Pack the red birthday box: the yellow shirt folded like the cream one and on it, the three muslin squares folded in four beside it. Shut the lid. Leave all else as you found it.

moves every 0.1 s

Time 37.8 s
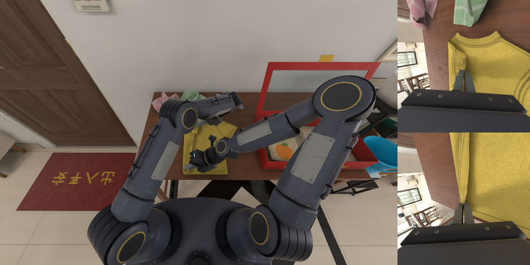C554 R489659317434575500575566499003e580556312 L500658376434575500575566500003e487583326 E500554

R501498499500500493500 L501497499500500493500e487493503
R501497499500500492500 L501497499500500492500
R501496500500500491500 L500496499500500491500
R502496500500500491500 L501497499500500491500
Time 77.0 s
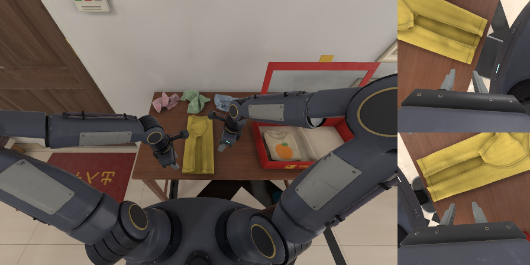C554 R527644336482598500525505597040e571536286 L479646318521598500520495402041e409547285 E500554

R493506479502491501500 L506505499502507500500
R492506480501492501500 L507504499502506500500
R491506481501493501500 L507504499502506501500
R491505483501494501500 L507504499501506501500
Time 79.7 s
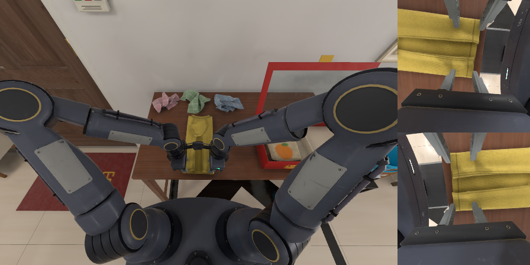C554 R515657318485599500501500600040e563536289 L489657319515599500499500400041e417553304 E500554

R497511500500500497500 L504510501
R498507500 L502507500500500502500
R498503499501500499500
L501500499500500501497
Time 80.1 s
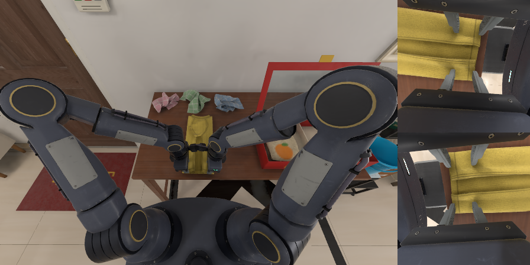C554 R514660318488599500501500600040e558537292 L490660319512599500499500400041e420555308 E500554

R500500499 L500499500500500500496
L500500500500500500509
hold
hold
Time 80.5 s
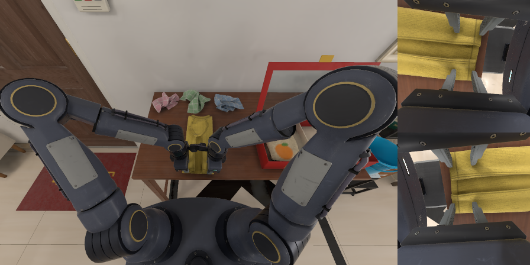C554 R514660318488599500501500600040e558537292 L490660319512599500499500400037e420556308 E500554

hold
hold
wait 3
R500501499 L501501499
L501502499
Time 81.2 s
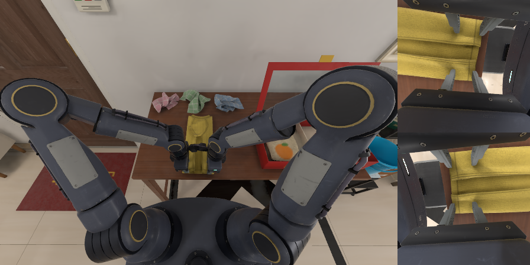C554 R514660318488599500501500600040e558537292 L490660319512599500499500400040e420556309 E500554

R500502499 L501502499
R500502499 L500502499
R500502499 L500502499
hold
L500501499
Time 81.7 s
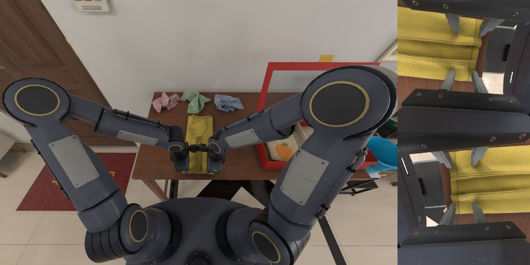C554 R514661318488599500501500600040e557537293 L490661319512599500499500400040e421556309 E500554

R500501500 L500502499
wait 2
R500501499
R500501499500500500491 L500501499500500500491
R500501501 L500501501
R500501502 L500502502
R500501503 L500502503
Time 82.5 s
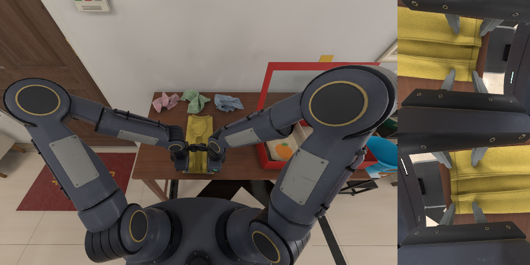C554 R514661318488599500501500600039e557538294 L490661320512599500499500400040e421556310 E500554

R500502504 L500501504
R500502503500500500491 L500502503500500500491
R500501503 L500502503
R500502503500500500491 L500501503500500500491
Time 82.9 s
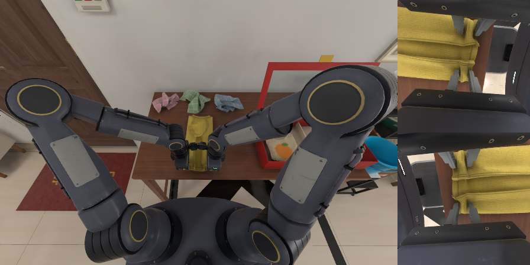C554 R514661320488599500501500600023e557538294 L490661321512599500499500400022e421557310 E500554

R500502504 L500502504
R501501503500500500494 L500502503500500500494
R501502503 L500502503
R501502502500500500496 L500502502501499500497
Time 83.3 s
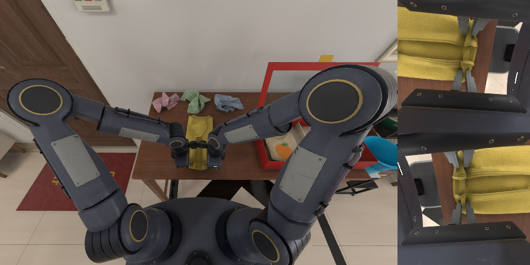C554 R514661322488599500500500600009e557538295 L490661323512599499499500400008e420557311 E500554

hold
L500501500
hold
R500502499501500500497 L500502500500500500497
hold
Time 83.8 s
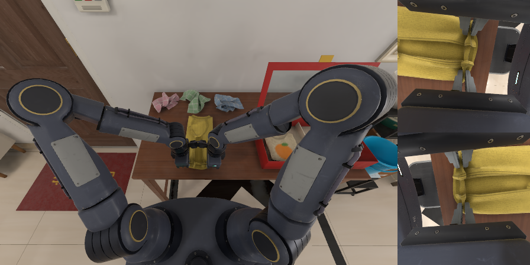C554 R514661322488599500501500600006e557539295 L490661323512599500500500400006e421557311 E500554

hold
R501497501 L500497501
R501493502 L500492502
R500490503 L500489503
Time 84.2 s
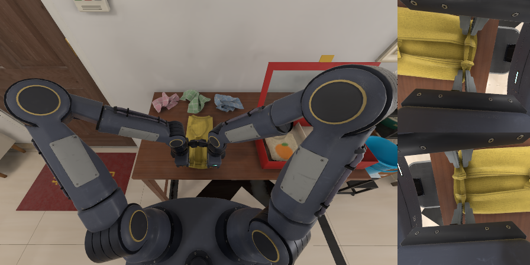C554 R514659322488599500501500600005e558538294 L490660323512599500500500400006e420557309 E500554

R500488504 L500488504
R500487506500499500500 L500487505
R500486507 L500486507
R500485508 L500484509
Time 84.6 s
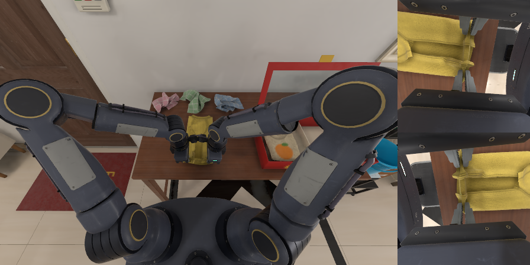C554 R514654325488599500500500600005e561537292 L490654326512599500500500400006e419555307 E500554

R501484510 L500483510
R501482512499500500500 L501482512499500500500
R500480514498500500500 L501481514498500500500
R500478519497500500500 L501479519497500500500
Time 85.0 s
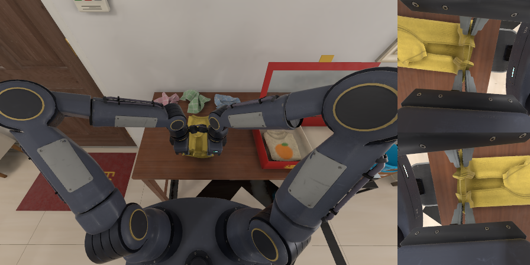C554 R514647330488599499500501600005e564537290 L490647332512599499500499400006e418554305 E500554

R501477524497500499500 L501477523497500500500
R502479527496500500500 L501479527496500500500
R501482529496500500500 L501482529496500500500e503513516
R501487531494500500500 L502486531494500500500
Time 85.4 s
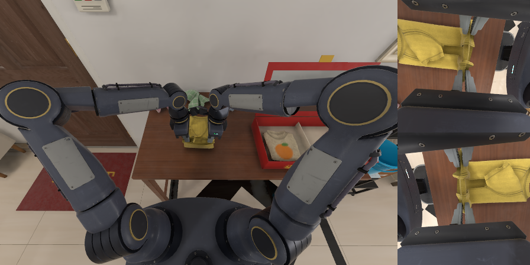C554 R515638342488599493500507600005e564539294 L490638343513599493499493400006e418557309 E500554

R501490532493499500500 L502490533493500500500
R502495533492500500500 L502494533492500500500
R502499533492500500500 L501498532492500500500
R502504532492500500500 L501504531493500500500
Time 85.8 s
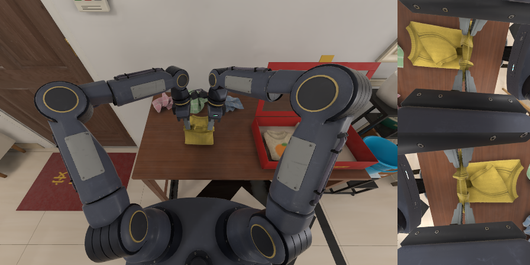C554 R515635356488598481500519598005e560546306 L491635357513597481499481402006e424565319 E500554

R501509530493500500500 L501510531493500501500
R501513528494500500500 L502513528493500501500
R501515526494500500500 L502515526494500500500
R501515522494500500500 L501514523495500500500
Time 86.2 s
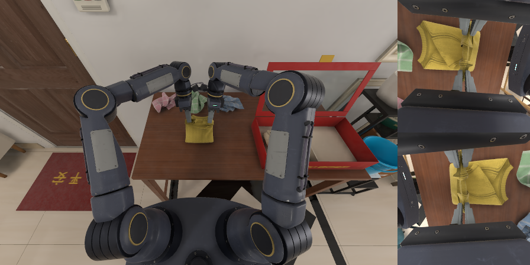C554 R515639368488595472500528596005e555558319 L491639368512595472499472404006e432576328 E500554

R501514520495500500500 L501514520496500500500
R501514518496500500500 L501514517496500500500
R501513515497500500500 L500513515496500501500
R501513513497500500500 L501513513497500500500
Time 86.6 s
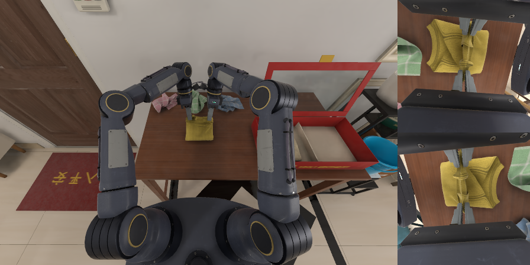C554 R516646377488593465500535594005e552569328 L492646378512593464499464407006e440585334 E500554

R501512511497500500500 L502512512498500500500
R500511509498500500500 L501511510498500500500
R500511509498500500500 L500511508498500500500
R500510508498500500500 L500510508498500500500
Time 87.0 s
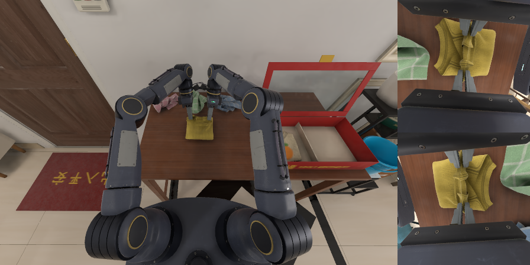C554 R516651381488592462500539592005e549579333 L492651382512591461499461408006e447592337 E500554

R500509506498500500500 L501508507498500500500
R501505503 L500505503
hold
hold
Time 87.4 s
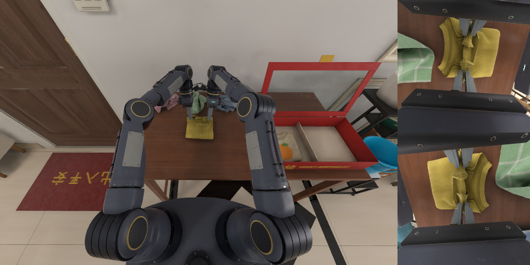C554 R516654384488591460500541591005e547584334 L492654385513591459499459409006e451596338 E500554

hold
hold
hold
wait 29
R500499499501500500540 L500499499501500501540
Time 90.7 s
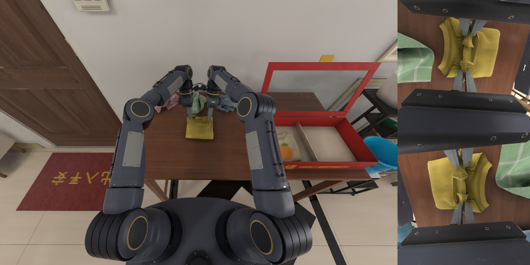C554 R516654384488591460500541591005e547584334 L492654385513591460499459409006e451596338 E500554

R500498500502500500540 L501498500502500501540
R500496501503500500540 L501496500503500500540
R500495501504500500540 L500495501505500500540
R500495500508500500539 L500495501508499500537
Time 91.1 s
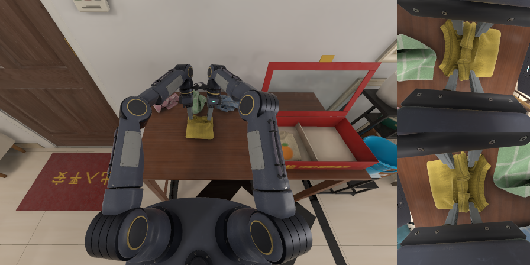C554 R516653385488593465500535594032e548581333 L492653386512593465500465406034e449593337 E500554

R500495499511500500500 L500496499511499500500e478484494
R500495498513500500500 L499495498513500500500e476483493
R500496499514500500500 L500495499514500500500
R500496499512500500500 L500496499512500500500
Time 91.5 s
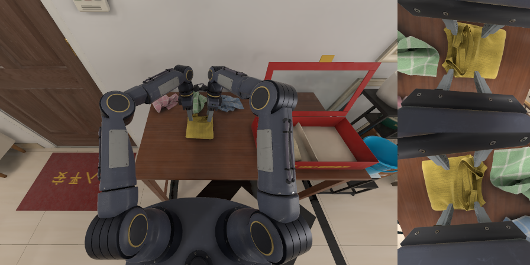C554 R516651385488598483500517599050e552568327 L492651386512598484500484401050e439585334 E500554

R501497498509500500500 L500498498509500500500
R501498499505500500500 L500499499
hold
hold
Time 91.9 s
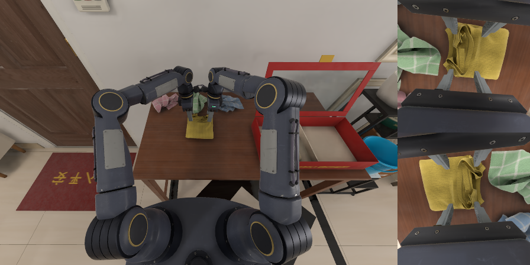C554 R516651385488599489500511599050e553564324 L492651386512599489500489401050e436581332 E500554

hold
R499501497503500500496 L501500497503500500496
R499503495505500500500 L501502496506500500500
R499503495507500500500 L501503495507500500500
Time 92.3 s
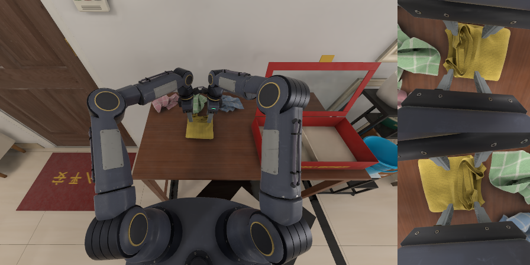C554 R516652384488599494500506600047e554562323 L493652385511599495500495400049e435580331 E500554

R500504496508500500500 L502504496507501499500
R500504497509500500500 L502504497509501499500
R499504498510500500500 L501504497510500499500
R499503499510500500500 L501502498510500500500
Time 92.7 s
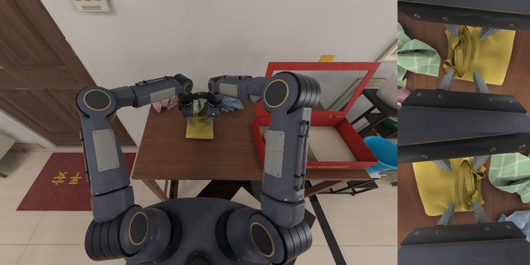C554 R515654383488599508500492600046e555557319 L493654384513599508500508400046e431576328 E500554

R500502501509501500500 L501502501510500500500
R501500506507500500500 L501501507507500500500
R500500512504500500500 L500500512503500500500
R500500516 L501499516502500500500
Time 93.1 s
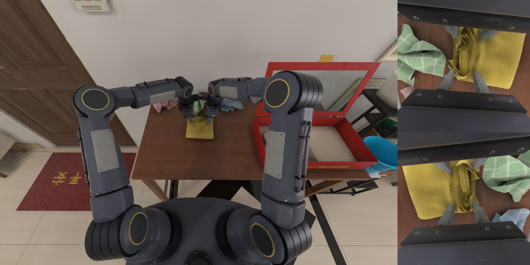C554 R516654386488598516500484599046e554556318 L493654387512598516500516401046e431574327 E500554

R501500516502500500500 L501500517502500500500
R501499515 L500499515
R500499513 L500499513
R499499512 L500499512
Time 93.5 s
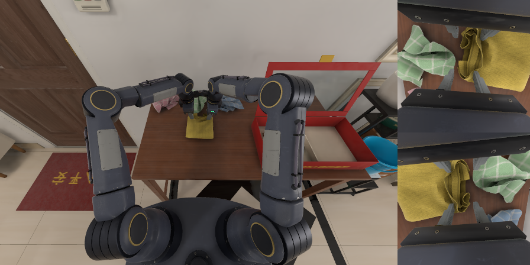C554 R516655393488598518500482598046e554559321 L494655395512598517500517402046e433577329 E500554

R500499511 L500499510
R500499509 L500499508
R500499507 L501500507
R500500506 L500499507
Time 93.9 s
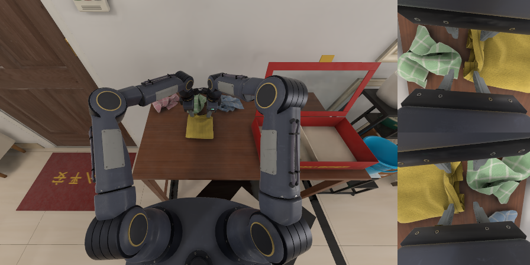C554 R515655398488598517500482598046e553562323 L494655399512598517499517402046e435579331 E500554

R501499505 L500499505
R501499502 L500499502
hold
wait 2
R500497499499500499500 L500497499500500500539
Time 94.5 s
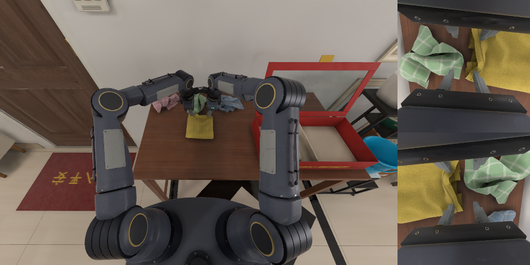C554 R516655399488598518500482598046e553563324 L494654400512598517500518402046e436580331 E500554

R500494499 L500494499
R500493499499500500500 L500492499499500500500e500503501
R500492499 L500491499
R501492499499500500500 L500492499499500500500
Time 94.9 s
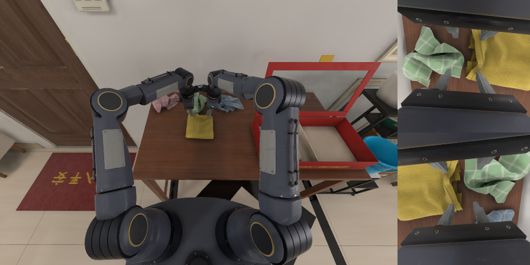C554 R516652399488598516500484599046e552563323 L493652400512598516500516401067e436580331 E500554

R501492498499500500500 L500491498499500500500
R501492498498500500500 L500491498498500500500
R501491498 L500490498
R501491498498500500500 L500491498498500500500
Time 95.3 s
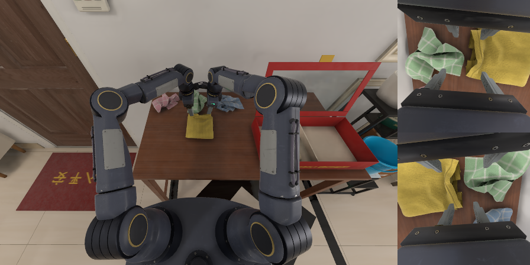C554 R516649398488598514500486599046e553562323 L493649400512598514500514401085e437579331 E500554

R501491497 L500491497
R502492497498500500500 L501493497498500500500
R502492496 L500493497498499500500
R503493496498500500500 L500496497498496500500
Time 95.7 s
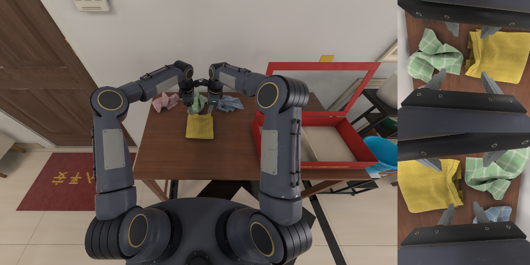C554 R517646397488599511500489599046e553562322 L494645399513599511500511401085e438578331 E500554

R503493496 L500498496498493501500
R506494495499500500500 L501499494498489501500
R508494493498500500500 L501499492498486500500
R510493492 L502499490498485500500
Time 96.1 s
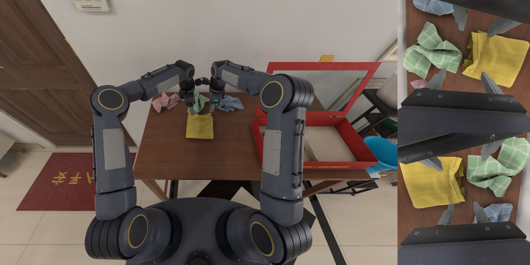C554 R519643396488599509500491600046e555560321 L494645397510599510515508402085e438577330 E500554

R512494490499500500500 L503499488498484501500
R515494489498500500500 L504499485498483501500
R518494488 L504499484498483501500
R520494487498500500500 L505500482497482501500e502494497
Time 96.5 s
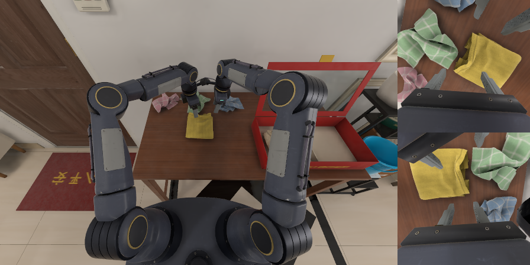C554 R525641391488599507500493600046e559557318 L495645391507599509539506408085e439572328 E500554

R520494486 L505499481497482501500e502494497
R521494485498500500500 L505499480497482501500e502493496
R523495484 L506499479497481501500
R522495484498500500500 L506500480497481501500
